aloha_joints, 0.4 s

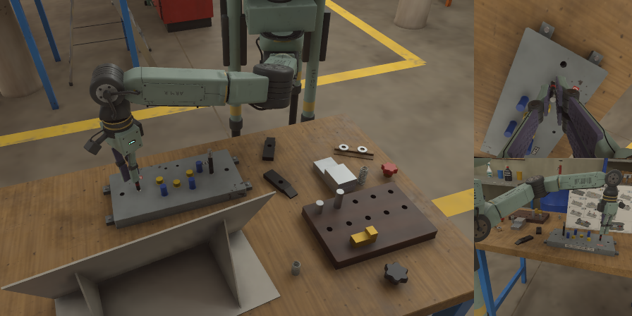R joints 7 108 85 74 74 99 -34, 639 -422 90, 0 0 -100, -75 -66 0, 8. Torso joints 559. Base. Camera 1359 -197 731, -76 3 -65, 6 100 -2
[0.119, 1.880, 1.488, 1.296, 1.296, 1.731, -0.601, 0.07, 0.559, 0.000, 0.000, 0.000]

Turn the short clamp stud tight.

[0.122, 1.835, 1.427, 1.314, 1.350, 1.772, 0.359, 0.00, 0.559, 0.000, 0.000, 0.000]
